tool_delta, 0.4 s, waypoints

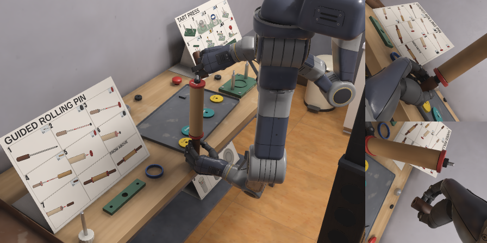R 65 619 1202, -41 54 73, -86 5 -52, 22, tips 16 28 124, 23 65 125, 7 65 125, -10 42 56, -22 42 51. L 44 838 1090, -39 -13 91, 91 11 41, 20, tips 15 -28 125, 21 -64 126, 5 -63 125, -12 -61 121, -28 -59 108. Base. Camera 904, 0 57 82, 100 0 0

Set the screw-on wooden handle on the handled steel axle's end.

R465536423514452507485t501516496i499491497m500491497r500500500l501499501 L497499499500499500485t498469488i499518494m499506498r500503499l500501500 B500500500
